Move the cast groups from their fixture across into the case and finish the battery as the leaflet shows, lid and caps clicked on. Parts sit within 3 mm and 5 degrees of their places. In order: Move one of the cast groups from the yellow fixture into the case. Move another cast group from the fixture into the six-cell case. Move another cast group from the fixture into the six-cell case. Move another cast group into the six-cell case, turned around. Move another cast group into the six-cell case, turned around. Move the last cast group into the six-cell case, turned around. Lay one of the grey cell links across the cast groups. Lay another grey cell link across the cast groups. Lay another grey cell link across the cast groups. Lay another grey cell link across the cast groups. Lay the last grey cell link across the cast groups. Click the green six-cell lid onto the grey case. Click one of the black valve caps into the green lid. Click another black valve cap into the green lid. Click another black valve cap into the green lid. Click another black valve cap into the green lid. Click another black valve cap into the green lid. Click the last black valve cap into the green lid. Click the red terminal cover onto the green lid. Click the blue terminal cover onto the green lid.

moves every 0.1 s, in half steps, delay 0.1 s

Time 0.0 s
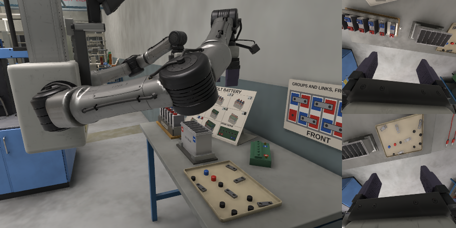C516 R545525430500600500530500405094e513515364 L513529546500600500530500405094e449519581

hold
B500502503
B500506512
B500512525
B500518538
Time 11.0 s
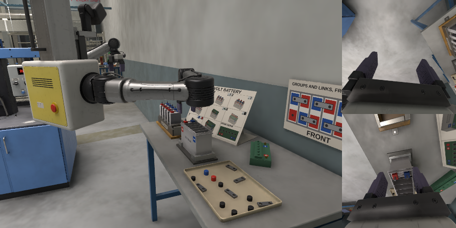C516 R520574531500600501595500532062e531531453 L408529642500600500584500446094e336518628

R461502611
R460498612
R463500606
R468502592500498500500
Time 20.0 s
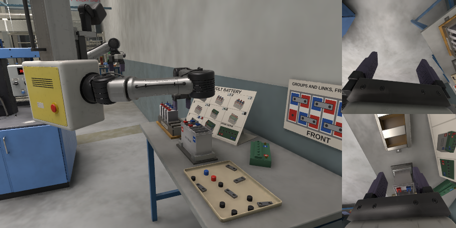C516 R514574548499600502595500532062e533528471 L409529643500600500584500446094e336518628

R459500614
R462500608499500498500
R467500595e478488600
R476506568e480492572
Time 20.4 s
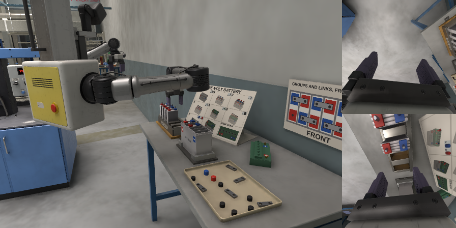C516 R505574572500600500595500532062e529527497 L408529643500600500584500446094e336518628

R489516537500500500500
R498520514
hold
hold
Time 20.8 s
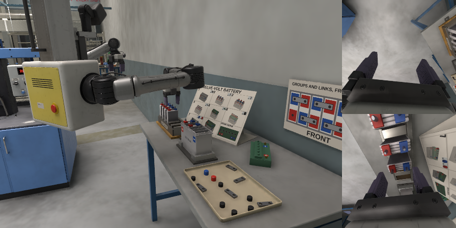C516 R503577580500600500595500532062e528528502 L408529643500600500584500446094e336519628

hold
hold
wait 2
R500512500
R502522499
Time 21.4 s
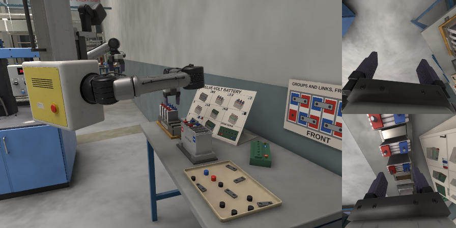C516 R503577580500600500595500532062e528528502 L408529643500600500584500446094e336519628

R501528497
R502524499500500500474
R500514500
hold
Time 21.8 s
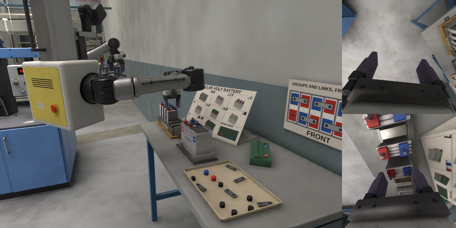C516 R503582579500600500595500532062e528530502 L408529643500600500584500446094e336519628

hold
hold
hold
hold
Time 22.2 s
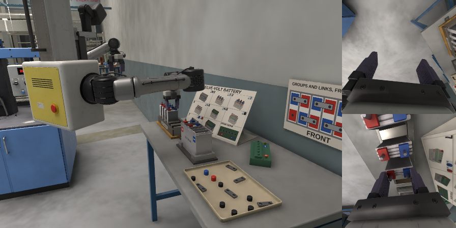C516 R503583579500600500595500532047e528531502 L408529643500600500584500446094e336519628

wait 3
R500498500
R500488500
R500472500
R501442502
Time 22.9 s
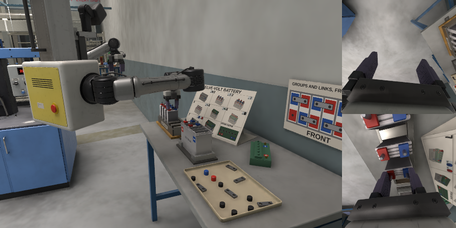C516 R503583579500600499595500532045e528531502 L408530643500600500584500446094e336519628

R502414504
R504384500e497450495
R505372493e496440491
R511382472e500446473
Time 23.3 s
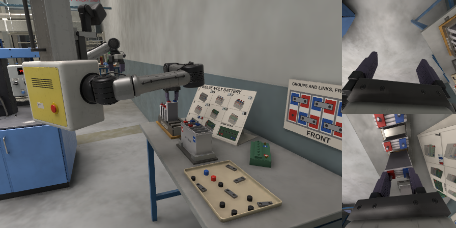C516 R503563579500600500595500532045e527520501 L408529643500600500584500446094e336518628

R519404448e507462452
R529432419e516482420
R537458394e519498399
R541480381e517510382
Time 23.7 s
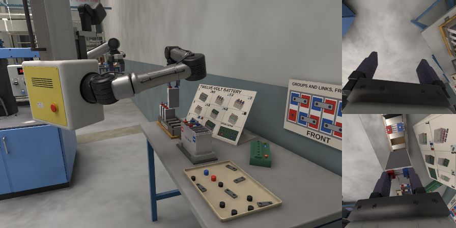C516 R508545565500600500595500532045e530516485 L408529643500600500584500446094e336518628

R544492378e510516377
R544498378e502522374
R544498378e493528374
R543496376e484530378
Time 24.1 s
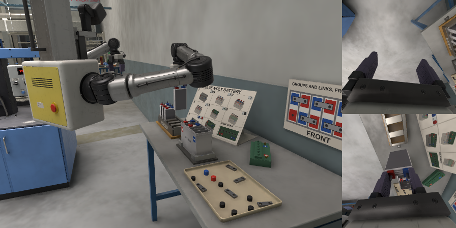C516 R517544539500600500595500532045e531520458 L408529643500600500584500446094e336518628

R545496375
R545496375
R544498378
R542498383
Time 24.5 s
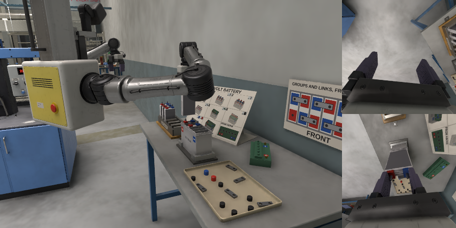C516 R526544512500600500595500532045e524528433 L408529643500600500584500446094e336518628

R539498394
R530506418
R522518442
R512524470
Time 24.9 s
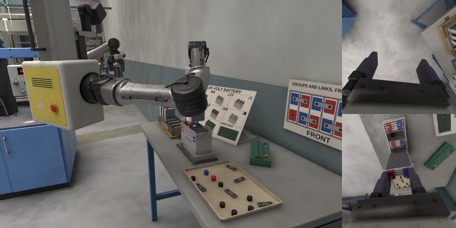C516 R532545493500600500595500532045e517534421 L408530642500600500584500446094e336518628

R505522488
R504510498
R503500501
hold
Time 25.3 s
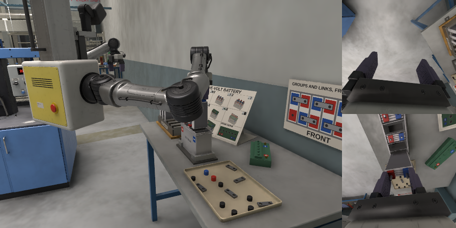C516 R534550489500600500595500532045e514536416 L408529643500600500584500446094e336518628

hold
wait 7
R504494500
hold
R502494499
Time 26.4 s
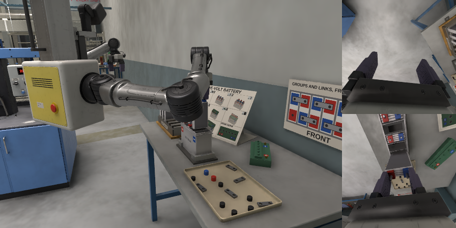C516 R534550489500600500595500532045e514535416 L408529643500600500584500446094e336518628

hold
hold
R502498499505500502500
R503504501508500503500e493510490
R500512500505500502500
